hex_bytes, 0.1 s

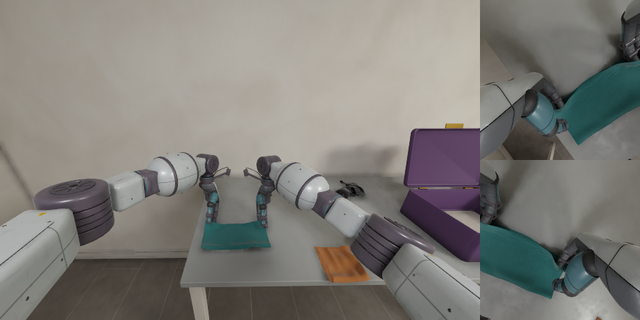R 98 551 574, -5 64 -77, 4 77 64, 28, tips 21 34 154, 30 82 155, 6 83 154. L -130 550 587, -4 64 -77, -3 -77 -63, 30, tips 22 -33 153, 30 -82 154, 6 -84 154. Base. Head 0 24. Camera 1392, 0 41 91, 100 0 0

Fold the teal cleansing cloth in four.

7FD80C7F37F07FC804B238008008008008128008028108047FB7F57EA819805804B0B7FE80E8008007ED8008007F0801800800800800800
